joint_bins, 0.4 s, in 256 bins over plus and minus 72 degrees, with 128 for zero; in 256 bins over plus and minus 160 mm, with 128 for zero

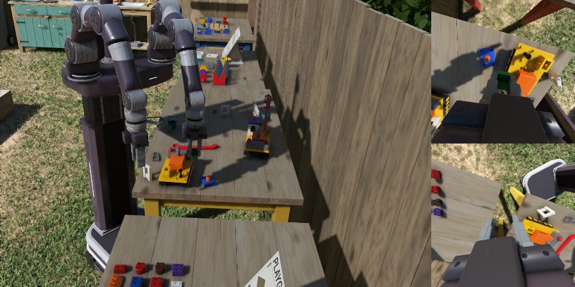R joints 5 35 37 81 1 28 101, 466 -223 1005, -1 1 -100, -96 28 1, 41. L joints -21 42 51 57 -1 30 -20, 461 40 940, 0 1 -100, -66 -75 -1, 25. Torso joints 883. Base. Camera 1461 -848 1677, -63 63 -46, 69 72 4

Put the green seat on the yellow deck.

128 128 128 128 128 128 128 111 117 133 126 125 128 127 129 0 128 128 128 128
